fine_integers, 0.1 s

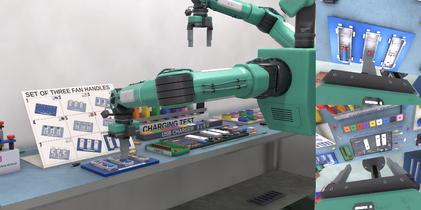R 537 36 1235, 0 0 -100, 0 -100 0, 110. L 425 555 843, -1 0 -100, 1 -100 0, 0. Base. Camera -766 1496 1255, 73 -67 -15, -68 -73 0
53657,3641,123486,31388,-5,-53,11000,42543,55488,84286,31380,146,-185,0,0,0,0

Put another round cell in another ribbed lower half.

53576,3555,123557,31397,-6,-19,11000,42587,54798,85555,31382,148,-169,0,7,5,0
